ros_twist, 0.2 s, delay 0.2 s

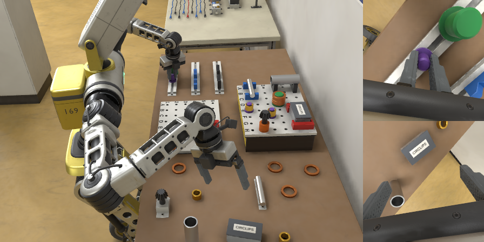R 378 -456 225, 28 -20 -94, 72 -61 34, 110. L 298 422 40, -8 20 -98, 92 38 0, 18. Base. Camera 230 -1144 976, 5 79 -61, 99 -11 -6

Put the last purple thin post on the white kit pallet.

right_twist: {linear: {x: 0.000, y: 0.000, z: 0.000}, angular: {x: 0.00, y: 0.00, z: 0.00}}
right_gripper: {position: 0.110}
left_twist: {linear: {x: 0.017, y: -0.037, z: 0.066}, angular: {x: 0.00, y: 0.01, z: 0.02}}
left_gripper: {position: 0.000}
cmd_vel: {linear: {x: 0.000, y: 0.000}, angular: {z: 0.00}}
